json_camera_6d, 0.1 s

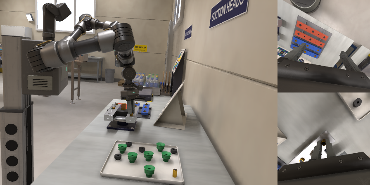R -40 105 1299, 7 99 8, -55 11 -83, 14. L -167 -210 1819, -7 98 18, -16 -18 97, 110. Base. Camera 450, 7 -98 -18
{"right": {"position": [-0.040, 0.105, 1.299], "rotation": [0.829, -0.015, -0.558, -0.554, 0.106, -0.826], "gripper": 0.014}, "left": {"position": [-0.167, -0.210, 1.819], "rotation": [-0.985, -0.039, -0.168, -0.159, -0.184, 0.970], "gripper": 0.110}, "base": [0.000, 0.000, 0.000]}

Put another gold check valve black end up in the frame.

{"right": {"position": [-0.041, 0.113, 1.301], "rotation": [0.829, -0.017, -0.560, -0.555, 0.106, -0.825], "gripper": 0.000}, "left": {"position": [-0.167, -0.210, 1.819], "rotation": [-0.985, -0.038, -0.168, -0.159, -0.184, 0.970], "gripper": 0.110}, "base": [0.000, 0.000, 0.000]}
